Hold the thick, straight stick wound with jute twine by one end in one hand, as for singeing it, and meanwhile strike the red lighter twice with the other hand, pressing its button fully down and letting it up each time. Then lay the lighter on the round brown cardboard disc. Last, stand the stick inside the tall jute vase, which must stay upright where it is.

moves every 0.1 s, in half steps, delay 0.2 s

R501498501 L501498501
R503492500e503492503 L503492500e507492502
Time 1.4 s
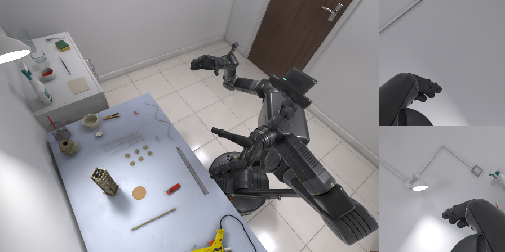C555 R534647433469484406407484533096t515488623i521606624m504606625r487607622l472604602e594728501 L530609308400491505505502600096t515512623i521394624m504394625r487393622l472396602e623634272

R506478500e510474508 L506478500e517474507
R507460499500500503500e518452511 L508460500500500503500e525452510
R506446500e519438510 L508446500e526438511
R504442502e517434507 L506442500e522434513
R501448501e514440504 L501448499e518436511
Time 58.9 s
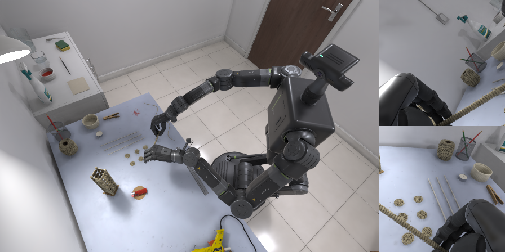C555 R479733393497594465400500509003t514537624i520554626m504554625r488553621l472551609e568683457 L473721352438579494576558471005t515465625i521446626m504445626r487447622l472443609e581720301

Lt502479493i499510496m500502498
Lt502478491i499511495m500504497r501504498
Lt502480492i499512495
Lt502481493m500505498r501505498l500501500
Lr501504498
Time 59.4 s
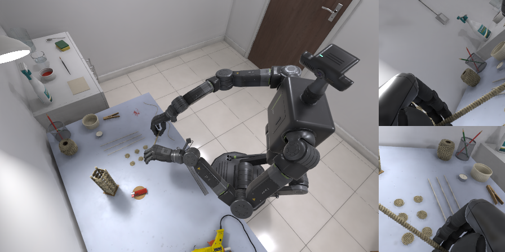C555 R479733393497594465400500509002t514537624i520554626m504554625r487553621l472551609e568683457 L473721352438579494576558471002t515463624i521446626m504446625r487450622l472449609e581720301

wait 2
Rt500506498i500495498m500499500r500499499
Rt501500500i500499500m500499500r500499500
Rt500499500i500501500m500501500r500501500l500501500
Rt500499500i500502500m500502500r500502500l500502500
Rt500498500i500502500m500503500r500503500l500503500
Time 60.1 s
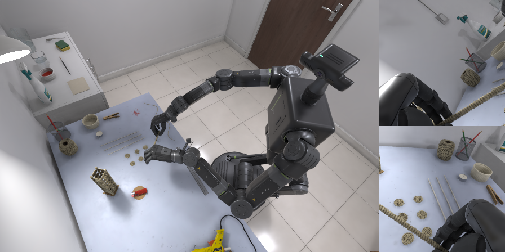C555 R479733393497594465400500509005t515535624i520555626m504555625r487554622l472551609e568683457 L473721352438579494576558471002t515463624i521446626m503446625r487451622l472450609e581720301

Rt500498500i500503500m500504500r500503500l500504500
Rt500492500i500510500m500510500r500508500l500510500 Lt501484494i499511496m501503498
Rt500490500i500512499m500512500r501508500l500514500 Lt500487496i499509497m501503499
Rt500492500r500509500 Lr501503499
Rr500508500l501508500 Li499510496
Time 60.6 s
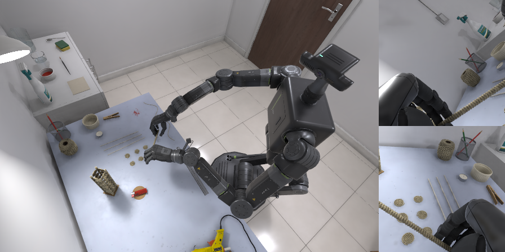C555 R479733393497594465400500509021t514528624i520565626m504565625r488562621l472562609e568683457 L473721352438579494576558471002t516463624i521446626m504446625r487451621l472450609e581720301

Rl500505500
hold
hold
Rl500501500
R503486506t501495500i501505500m500505500r500505500l500506500
R504464513
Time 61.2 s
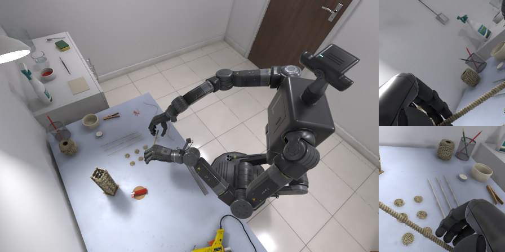C555 R479733393497594465400500509030t514524624i520569625m504569625r487570621l472571609e568683457 L473721352438579494576558471003t516464625i522446626m504446625r488451622l472450609e581720301

R506448522
R513446529t500498500
R526454544 L500482500493500501500
R546466558e524500578 L495456494486502502500
R559476568 L491426487476502506500
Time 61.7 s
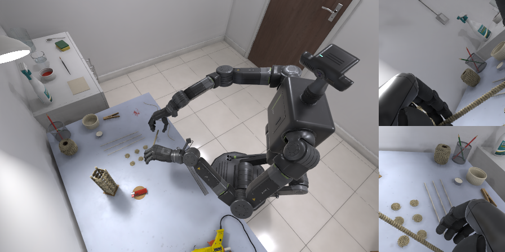C555 R481724397496594465400500509040t515519624i521574625m503574625r487575621l472577609e569679466 L473721352438579494576558471003t516464625i522446626m504446625r488451622l472450609e580720301

R560484564 L487406482470504508500
R546488548 L484390479465504509500e452434476
R523494522 L484386476464504508500
R507496505 L483388475463504509500
L483390475463504509500
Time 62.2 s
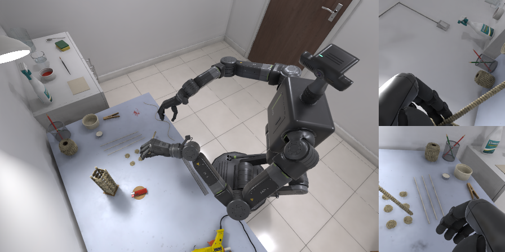C555 R493719412496594465400499510040t515519624i521574625m503574625r487575621l472577609e576680482 L470699347434571477572553455003t516464625i522446626m504446625r488451622l472450609e569706296

L480390475463504509500
L479390476463504509500
L473394476461504511500t500484494i499510496r501503498
L466398477461506511500t500482493i499511495
L457408476460506509500t500480492i498512495m500503498
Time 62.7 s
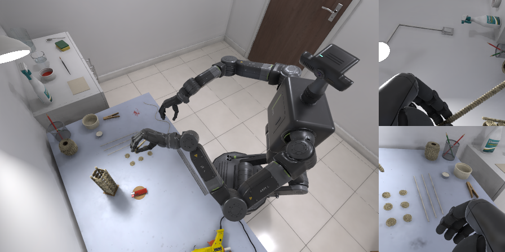C555 R493719412497594465400500509040t515519624i521574625m503574625r487575621l472577609e576679482 L464672340427555459566540437003t516464625i522446626m504446625r488451622l472450609e560689294

L450416475460504509500i498513495
L439430474461504511500m500504498
L426442475461504511500t500482493
L411456475461506511500
L401470476463506509500
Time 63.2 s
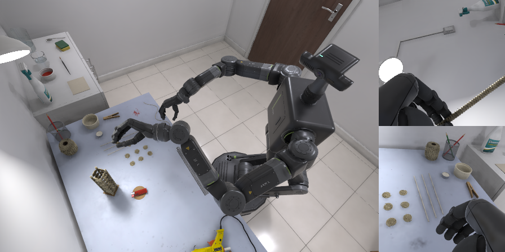C555 R493719411497594465400500509040t515519624i521574625m503574625r487575621l472577609e576680482 L450650332422532446561521424002t516462624i521445626m504446625r488451621l472450609e553674298

L404478476465506509500
L419482481470504508500
R504498502 L445486487480502507500
L476492497490502504500
L497498503497502503500
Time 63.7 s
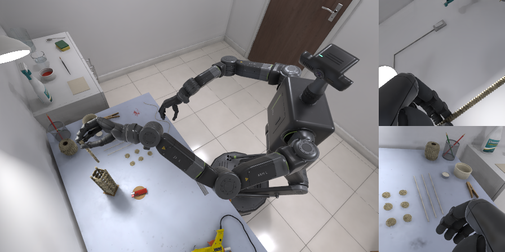C555 R493719411497594465400500509040t515519624i521574625m503574625r487575621l472577609e576679482 L426643326419509442558501418002t516463624i521445626m504446625r488452621l472450609e547662310

Lt498488496i499511495m500502499r500502499
hold
Li499511496
hold
hold
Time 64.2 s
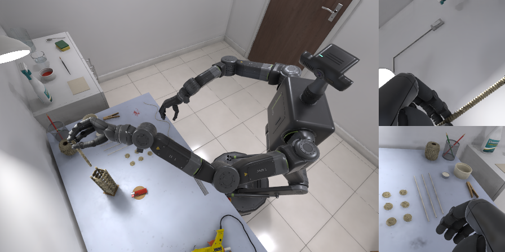C555 R493719412497594465400500509040t515519624i521574625m503574625r487575621l472577609e576680483 L424642326418507443557500418002t515463624i520446625m504446625r488451621l472450609e547662310

L505498503
hold
hold
hold
L503510500496500493500
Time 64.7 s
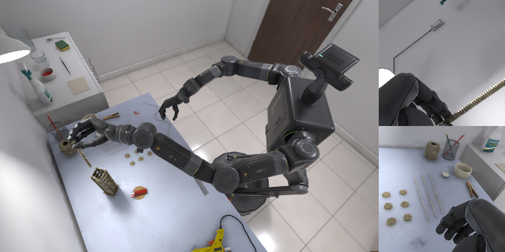C555 R493719412497594465400500509040t515519624i521574625m503574625r487575621l472577609e576680483 L424643326418507443557500418003t515463624i520446626m504446625r488451621l472450609e547662310

L501522499494500487500
L501532499494498487500
L503536500496498490500
L504540502
L504538502
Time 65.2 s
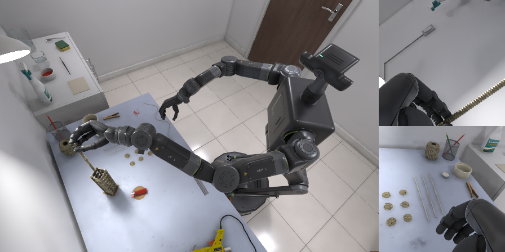C555 R493719412497594465400500509040t515519624i521574625m503574625r487575621l472577609e576680483 L424649325419511442558492419003t515463624i520446626m504446625r488451621l472450609e547663311

L503540500
L503542500
L504554502
L504568502
L504576502
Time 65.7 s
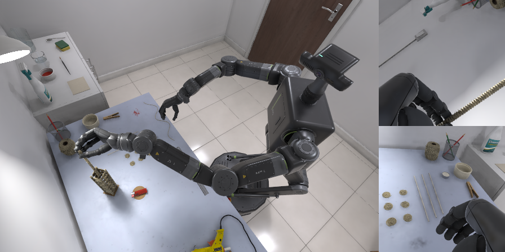C555 R493719412497594465400500509040t515519624i521574625m503574625r487575621l472577609e576680483 L424661325419512442557492419003t515463624i520446626m504446625r488451621l472450609e548670309

L503582503
L503586503
L501586501
L503572500
L504558502
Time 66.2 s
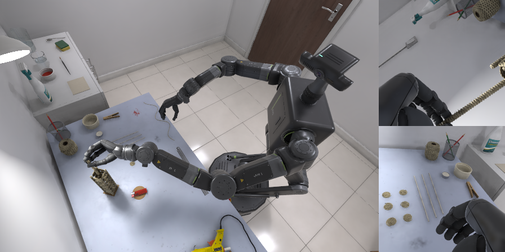C555 R493719412497594465400500509040t515519624i521574625m503574625r487575621l472577609e576680483 L424683325419512442557492419003t515463624i520446626m504446625r488451621l472450609e550681309

L504542502
L503530503
L503524503
L504524502
L503526500
